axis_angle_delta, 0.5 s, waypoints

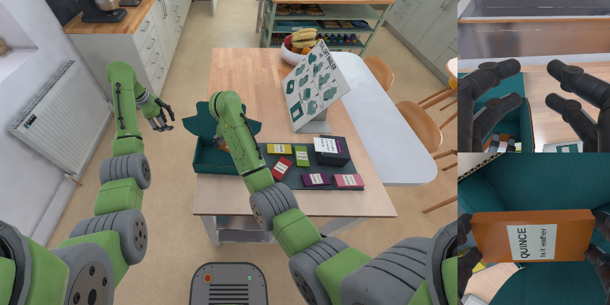R 574 -12 114, 15 -9 -99, 50 87 -1, 104, tips 18 -61 148, 18 59 147, -18 59 147, -18 -61 147. L 660 254 157, 13 -28 -95, 99 0 14, 23, tips 19 19 146, 18 -20 147, -18 -20 147, -18 20 147. Base. Head 0 55. Camera 108 1 738, 57 0 -82, 0 -100 0

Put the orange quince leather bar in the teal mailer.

right position: 2.6 4.5 -4.6; rotation: 0.00 0.00 1.00 25.5; gripper: 8.9; thumb: 0.0 2.1 0.2; index: 0.0 -3.3 -0.1; middle: 0.0 -3.5 -0.1; ring: 0.0 3.6 0.0
left position: 0.0 0.0 0.0; thumb: 0.0 0.0 0.0; index: 0.0 0.0 -0.1; middle: 0.0 0.0 -0.1; ring: 0.0 0.0 -0.1
base: 0.0 0.0 0.0
head: 0.1 -0.1
